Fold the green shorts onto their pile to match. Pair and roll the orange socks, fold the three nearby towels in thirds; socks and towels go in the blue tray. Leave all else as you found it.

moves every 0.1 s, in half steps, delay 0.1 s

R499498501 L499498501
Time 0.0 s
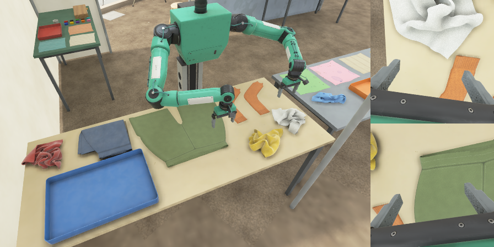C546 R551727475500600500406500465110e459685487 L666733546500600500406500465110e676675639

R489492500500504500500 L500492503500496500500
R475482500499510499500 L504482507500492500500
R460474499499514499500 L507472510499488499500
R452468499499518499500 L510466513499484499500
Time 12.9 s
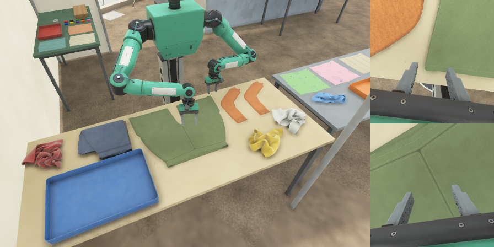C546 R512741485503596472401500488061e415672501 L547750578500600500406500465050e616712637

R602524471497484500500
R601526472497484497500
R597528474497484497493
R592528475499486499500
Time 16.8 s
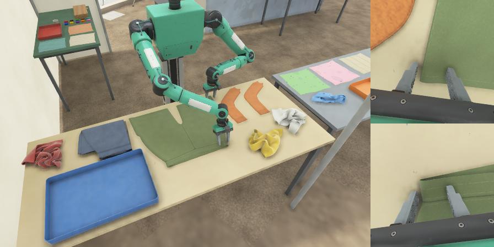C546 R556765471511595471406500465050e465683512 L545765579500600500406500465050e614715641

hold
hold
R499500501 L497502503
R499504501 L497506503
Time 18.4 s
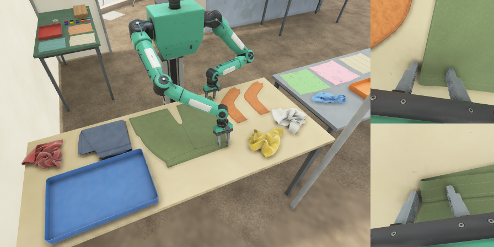C546 R556766471510595470406499465050e466684513 L545768579500600500406500466050e613715642

R496502501501500499492 L497504500500500500492
R494502500 L494504500
R493504498500500500486 L496504501500500497492
R493504498 L494504500
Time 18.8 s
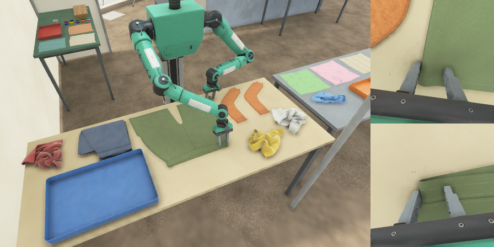C546 R555766471510595471406499465035e465684513 L544768579499600499406499466035e613716641

R493502498501500499490 L494504500501500499490
R490502498 L492504500
R490504498500500500490 L494504500501500499490
R489504497 L493504498
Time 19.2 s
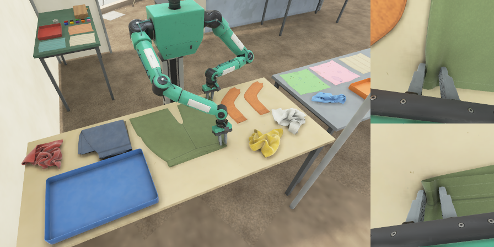C546 R554766471511595471406500465016e464684512 L543768579499600499406499466016e612717641

R492504497500500500493 L494504500501500499492
R490504498500500500493 L492504500501500499492
R489504497 L494504500501500499495
L493504498
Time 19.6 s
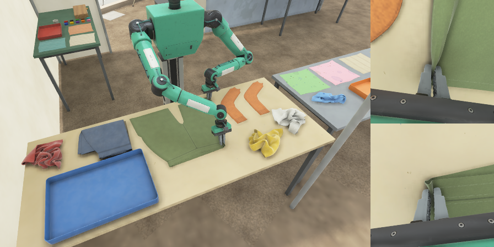C546 R553766471511595471406500465008e463684511 L542768578500600500406500466003e611718640

R492504497
R492504497 L494504500
hold
hold
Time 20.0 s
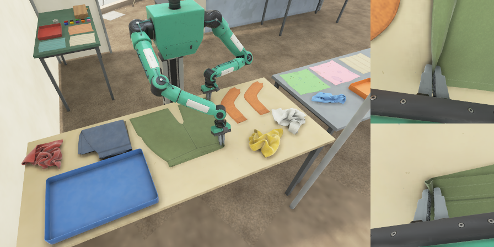C546 R553766470511595471406500465008e462684511 L541768578500600500406500466003e610718639

R493504498
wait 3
R493498498 L494494500
R492490497 L490482498
R492480497 L486462494
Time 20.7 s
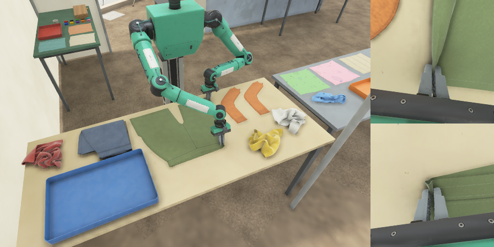C546 R552766470510595471406500465007e461683511 L541767578500600500406500466003e610719638

R493468498 L482444493
R492462500 L477434494
R490460498 L476432492e490506452
R489464497 L475436491e498492435
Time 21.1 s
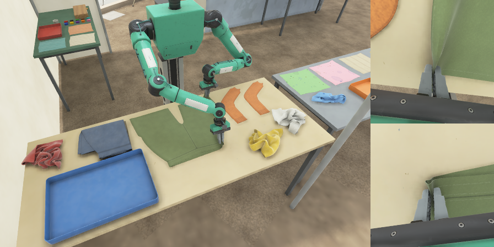C546 R550759469510595471406499465007e458680508 L536753576500600500406500466003e608720631

R492466497 L473440490e507480421
R489470497 L471446487e509474414
R487472496 L468448487e505472410
R487474496 L461448485e496470404
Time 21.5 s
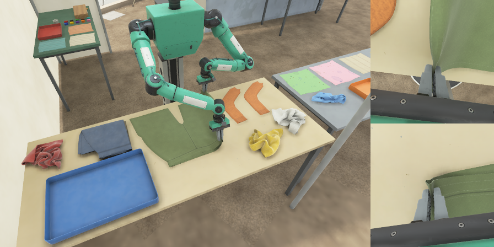C546 R549752469510595471406499465007e455676505 L530741573500600500406500466003e608715613

R486472497 L455448482e488464398
R485472495 L451448481500500500500e482460395
R485474495 L449448479e476454398
R486476497 L448450481e474446398
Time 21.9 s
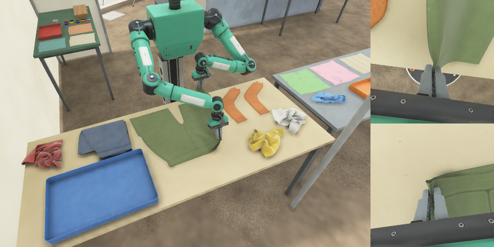C546 R546748468510595471406499465007e451673503 L522731570500600500406500466003e604707590

R485476495 L448452481e474440403
R486476497 L451456481e475434410
R487478496 L455460482e477430422
R489482497 L462466487e480434436
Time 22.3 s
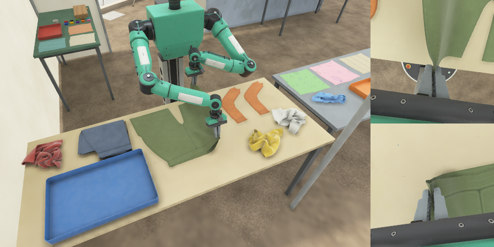C546 R543742466510595471406500465007e448671502 L510721565500600500406500466003e597693571

R490486498 L469472488e481444452
R494490500 L478480491e491456467
R497492500 L485486495e493468479
Le500484492
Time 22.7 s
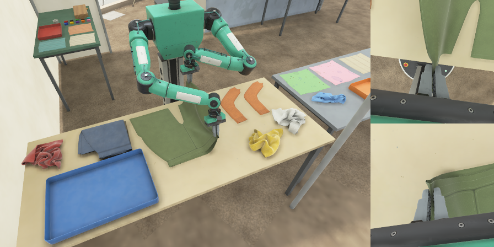C546 R542741466510595471406500465007e446670501 L505717563500600500406500466003e594683562

L499498501500500500500
hold
hold
hold
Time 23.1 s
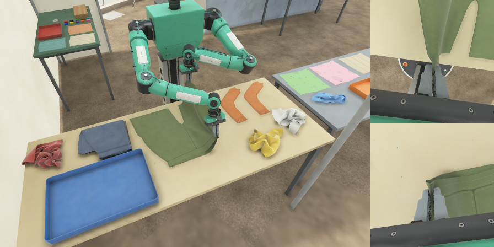C546 R542740466510595471406499465007e446670501 L504716562500600500406500466003e594683562

hold
R500498503
L499498504
hold
